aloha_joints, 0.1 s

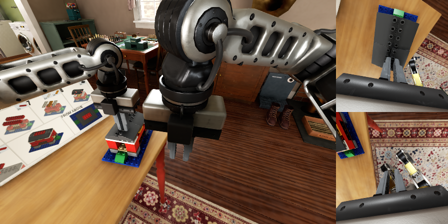R joints 100 34 -73 130 -69 101 -53, 274 -91 182, 0 1 -100, -46 -89 0, 15. L joints 92 15 -84 85 -89 97 43, 458 21 114, 0 0 -100, -46 -89 0, 9. Torso joints 304. Base. Camera 123 -24 410, 76 -22 -62, -28 -96 0
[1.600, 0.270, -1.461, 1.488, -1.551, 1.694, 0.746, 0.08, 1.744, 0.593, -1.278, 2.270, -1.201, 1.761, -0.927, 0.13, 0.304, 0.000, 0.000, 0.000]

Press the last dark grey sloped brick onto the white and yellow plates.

[1.597, 0.270, -1.463, 1.491, -1.555, 1.690, 0.748, 0.00, 1.744, 0.593, -1.279, 2.270, -1.201, 1.761, -0.927, 0.13, 0.304, 0.000, 0.000, 0.000]
